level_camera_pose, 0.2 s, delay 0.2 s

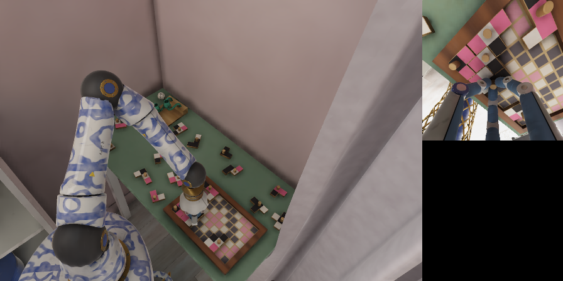R -29 986 483, 0 100 -1, 90 0 -43, 9, tips 0 -11 147, 12 7 147, -10 6 147. Base. Camera 1784, 2 77 64, 100 -3 0
R493746371500600499590500457009t500500500i500500500m500500500 B500500500

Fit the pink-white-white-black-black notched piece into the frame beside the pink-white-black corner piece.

R493746371500600499590500457018t500496500i503502500m497502500
